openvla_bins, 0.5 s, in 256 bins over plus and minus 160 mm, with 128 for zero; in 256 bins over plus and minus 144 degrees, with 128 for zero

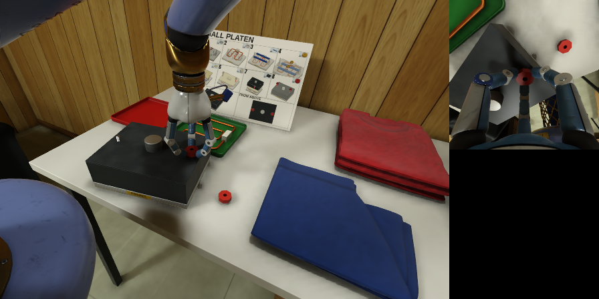R -77 -2 523, -6 80 60, 6 61 -79, 24, tips 0 -20 146, 19 11 146, -16 10 146. Camera 416, 7 -80 -60

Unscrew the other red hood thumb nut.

128 128 128 128 128 128 51 128 112 134 147 140 139 109 137 138
